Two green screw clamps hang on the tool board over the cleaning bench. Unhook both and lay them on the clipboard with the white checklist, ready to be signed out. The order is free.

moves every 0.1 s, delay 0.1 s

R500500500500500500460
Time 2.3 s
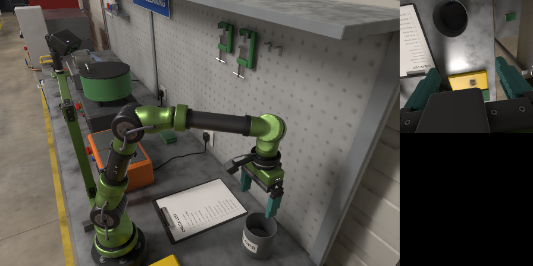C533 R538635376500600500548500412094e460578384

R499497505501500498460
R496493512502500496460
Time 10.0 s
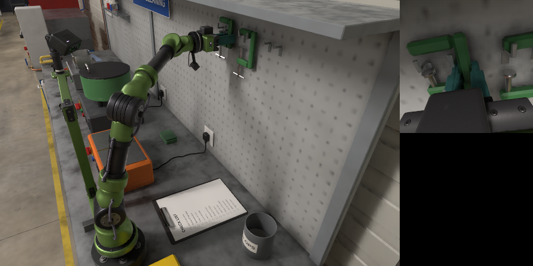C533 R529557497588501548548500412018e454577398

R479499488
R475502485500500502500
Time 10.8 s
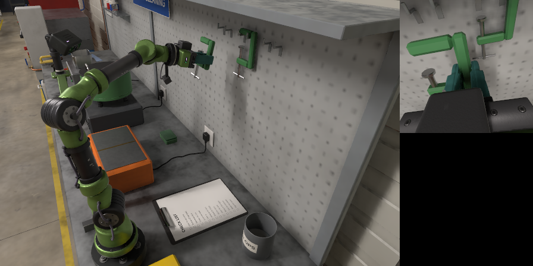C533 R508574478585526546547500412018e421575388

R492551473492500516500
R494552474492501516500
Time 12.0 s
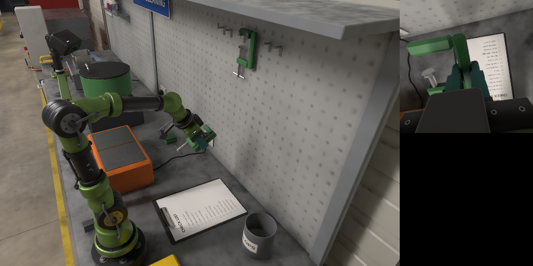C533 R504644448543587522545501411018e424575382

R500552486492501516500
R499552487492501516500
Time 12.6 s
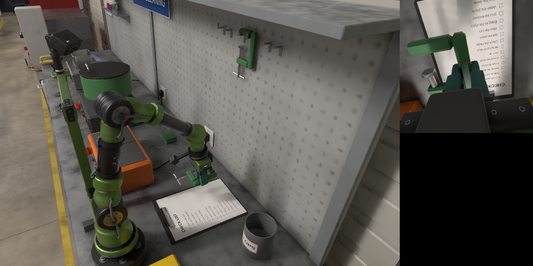C533 R503679440510599505544500410018e448575395

R499532497496500508500
R500521500
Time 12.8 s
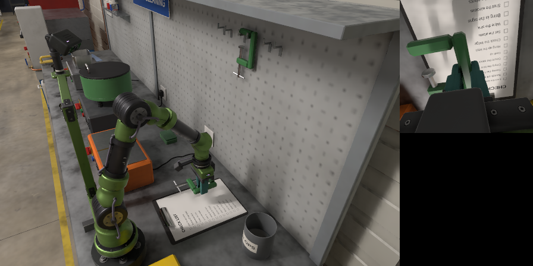C533 R503689439501600500544500410018e457578399

R501510501
R500502500
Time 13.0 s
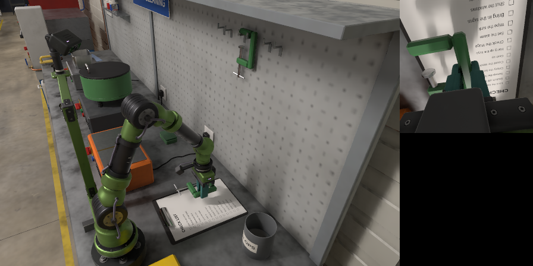C533 R503692439500600500544500410018e461580402

hold
hold
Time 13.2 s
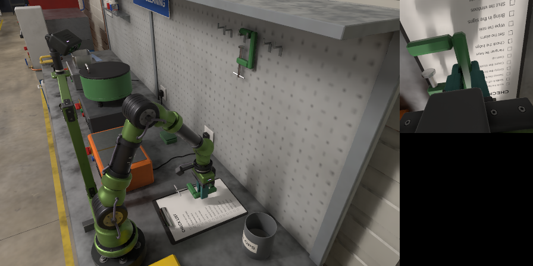C533 R503693439500600500544500410018e462581402

R498505500
R496511500
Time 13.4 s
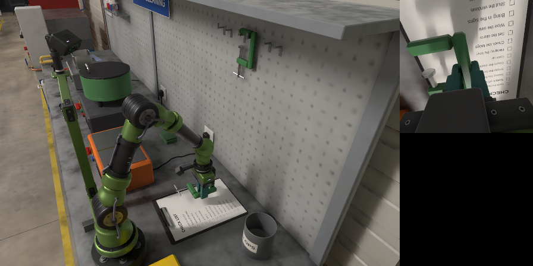C533 R503693439500600500544500410018e462581402

R496517500
R497519500
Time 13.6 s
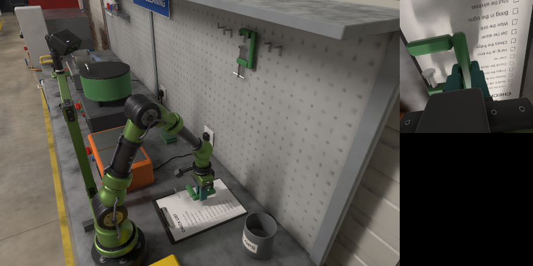C533 R502696439500600500544500410018e463581403

R497516499
R498510500
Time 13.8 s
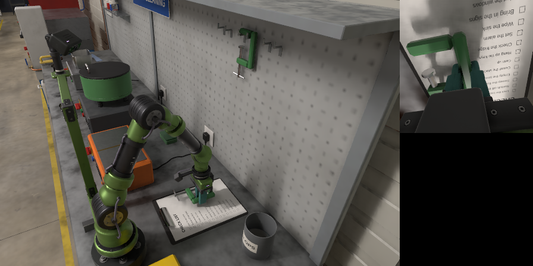C533 R501701439500600500544500410018e465583405

R500507501
R500506500
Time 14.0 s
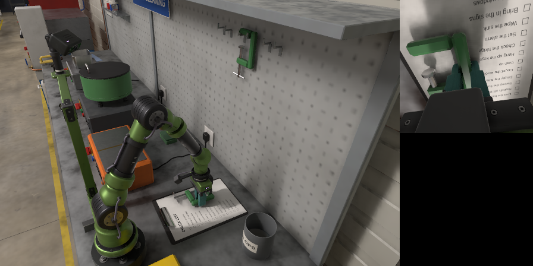C533 R501703439500600500544500410018e467584406

hold
hold
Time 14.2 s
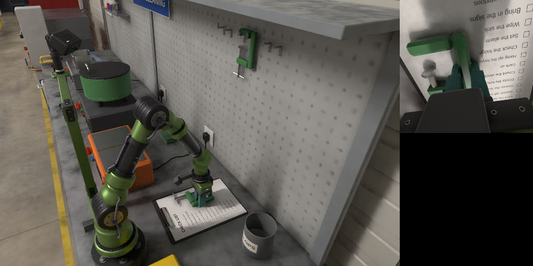C533 R501704439500600500544500410018e468584406

R501499501500501500500
hold
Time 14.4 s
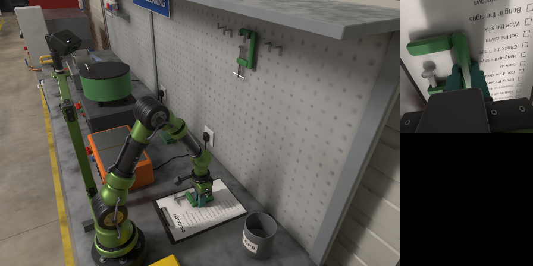C533 R501704439500600500544500410018e468584406

R500499500
R500500500500500500528
R500500500
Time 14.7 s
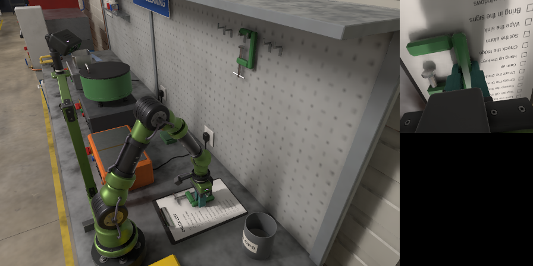C533 R501704439500600500543500410018e468584407

hold
hold
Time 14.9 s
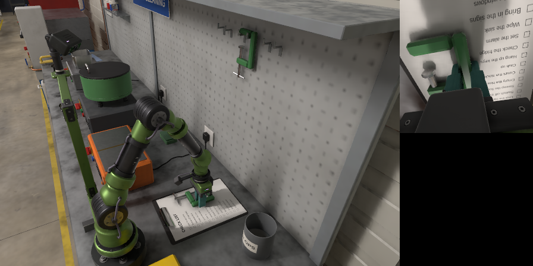C533 R501704439500600500543500410023e468585407

hold
hold
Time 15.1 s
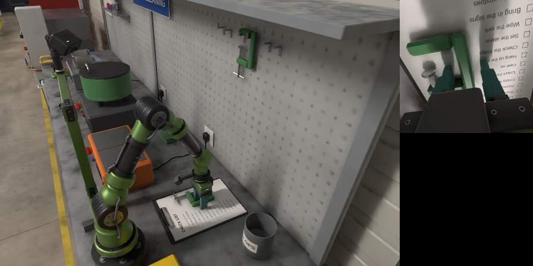C533 R501704439500600500543500410046e468584407

R500499500
R500492500
R500483500
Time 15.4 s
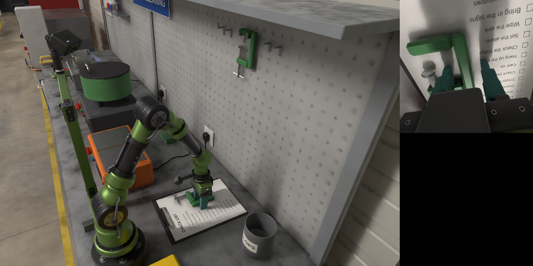C533 R501704439500600500543500410046e468584407

R501474500502500497500
R502466501504499494500
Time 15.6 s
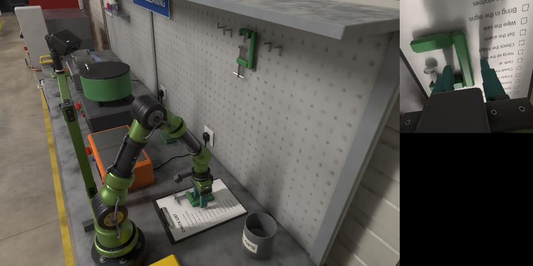C533 R501701439500600500543500410046e465583405

R503459503505499490500
R505455504507500486500
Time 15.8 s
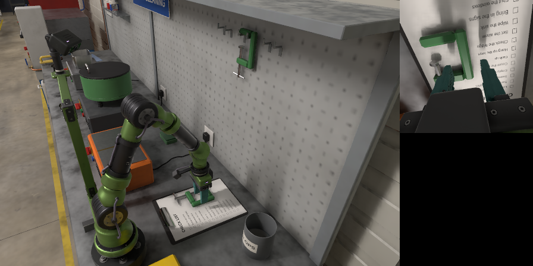C533 R502693439505600503544501410046e459579401

R506453505508500484500
R507452505508500485500
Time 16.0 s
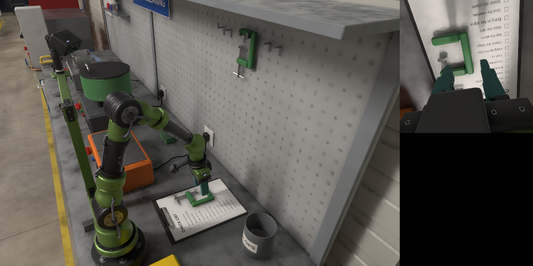C533 R503683440516598508544501410046e450576396

R507452506508500485500
R508452507508500485500
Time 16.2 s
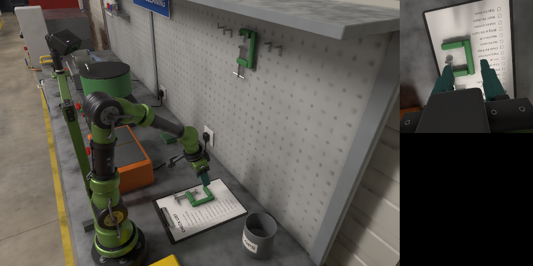C533 R504672441527595514544501410046e440574391

R508451507507499484500
R509451508508499484500
